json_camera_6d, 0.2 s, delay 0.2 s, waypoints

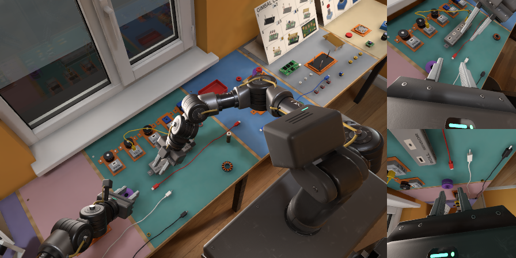R -130 147 1117, -49 73 47, 66 66 -36, 30. L -223 222 1034, 30 -20 93, 93 29 -24, 40. Base. Camera 1130, -5 -56 -83
{"right": {"position": [-0.130, 0.147, 1.117], "rotation": [0.576, -0.138, 0.806, 0.658, 0.664, -0.356], "gripper": 0.030}, "left": {"position": [-0.223, 0.222, 1.034], "rotation": [0.229, -0.935, -0.272, 0.926, 0.295, -0.235], "gripper": 0.040}, "base": [0.000, 0.000, 0.000]}

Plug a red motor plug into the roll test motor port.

{"right": {"position": [-0.149, 0.177, 1.137], "rotation": [0.620, 0.047, 0.783, 0.560, 0.672, -0.484], "gripper": 0.030}, "left": {"position": [-0.222, 0.222, 1.034], "rotation": [0.229, -0.935, -0.272, 0.926, 0.295, -0.235], "gripper": 0.040}, "base": [0.000, 0.000, 0.000]}
